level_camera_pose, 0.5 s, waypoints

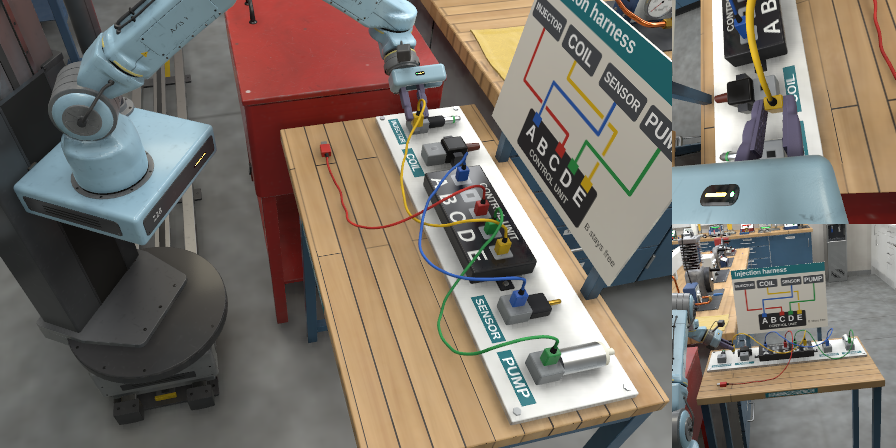R 149 653 893, 18 56 -81, -98 1 -21, 19. Base. Camera 744, 0 73 68, 100 -1 0
R537663473518556419402501479019 B500500500

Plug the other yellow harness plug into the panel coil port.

R540664470518555419402501479000
